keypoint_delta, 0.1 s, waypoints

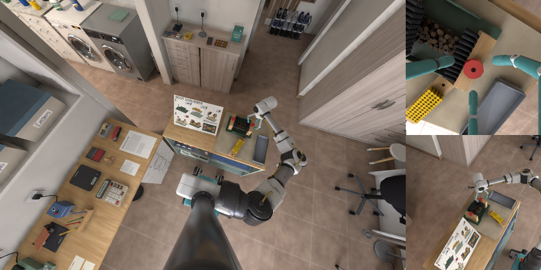R 423 1036 505, 0 100 0, 93 0 -37, 66, tips 0 -40 200, 34 20 200, -34 20 200. Base. Camera 1186, 0 93 36, 100 0 0

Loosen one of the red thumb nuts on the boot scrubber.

R500518499518500522485501482t500501500i500500500m500500500 B500500500
